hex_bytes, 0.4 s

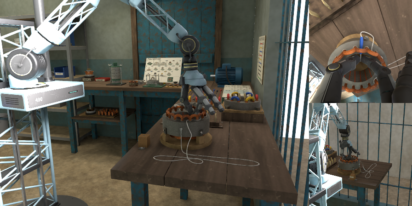R 161 281 1072, 5 100 -5, 65 -7 -75, 1, tips 0 -13 176, 30 124 157, 0 11 179, -30 125 157. Base. Camera 406, -1 22 98, 100 3 0

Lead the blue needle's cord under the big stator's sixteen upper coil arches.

73E7F57E27FE7FA81BFFF80082C7DF8007A584E80079B7BF8007A684D800800800
